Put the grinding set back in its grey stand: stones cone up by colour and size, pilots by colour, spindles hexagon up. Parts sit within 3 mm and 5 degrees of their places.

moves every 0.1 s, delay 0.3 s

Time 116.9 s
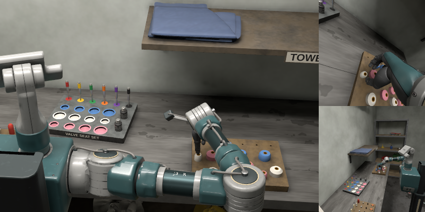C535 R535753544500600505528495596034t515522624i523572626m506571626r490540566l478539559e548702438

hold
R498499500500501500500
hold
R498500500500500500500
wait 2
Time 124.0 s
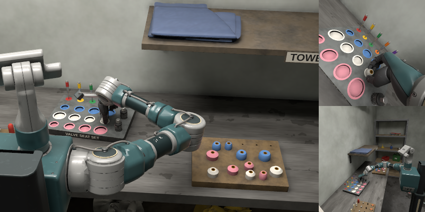C535 R451764599498600504485496599019t515529624i524563625m506562625r490543556l478542551e522723521

Rt500498500i500502500m500502500
Rt500497500i500502500m500502500
Rt500494500i500506500m500506500r500499501l500499501
R499499499i500505500r500499502l500499504
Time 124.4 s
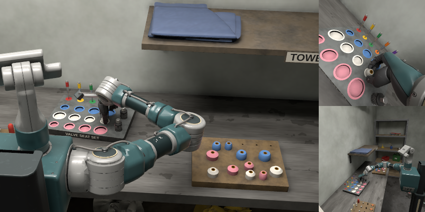C535 R451764599498600504485496599023t515527624i524565626m506564625r490543556l478542551e522723521

R499497499t501495500r500498506l500499503
R499495499t501497500r500499504l501499505e500495501
R500486499t500501500m501501500r500499507l501499504e501491501
R503477498500501499500t500502500l501499504e503488500
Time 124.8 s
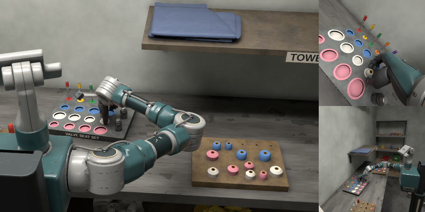C535 R451764598498600504485496599032t514522624i524570626m506569625r490542557l478541553e522723521

R512468495500502499500r500499503e510485494
R524465491500503500500r500500502
R538474486500505500500l500500501
R548487482500507500500
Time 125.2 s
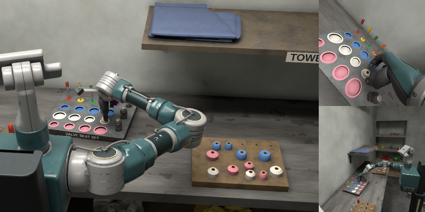C535 R452757598499600504486496599033t515522624i524570625m507571625r490541565l479539558e523720521

R553497481500508500500
R554500481500507500500
R554501481500507499500
R554501481500507499500e523492459
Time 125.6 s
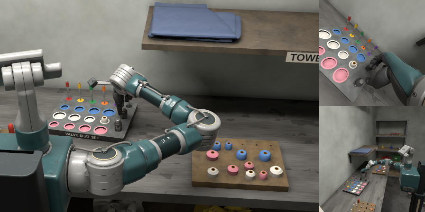C535 R469749592499600505494495600033t515523624i524570625m507571625r490540566l478539560e531715513

R554502481499508500500
R554501481499508500500
R554501481500507499500
R553501481500507499500
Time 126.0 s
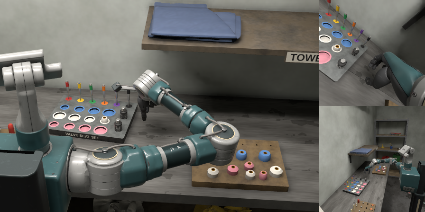C535 R494749584499600505505496600033t515523624i524570625m507571625r490541566l478539560e544713491

R554502481500508500500
R554501481500508500500
R554502481500507499500
R554501481500507499500
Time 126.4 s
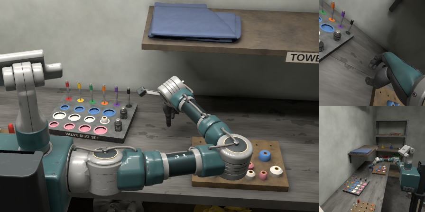C535 R517750576500600505516496599033t515523624i524570625m507571625r490541566l478539560e549711475

R554501481500507500500
R553501481500508500500
R552501481500508500500
R549502482500507499500
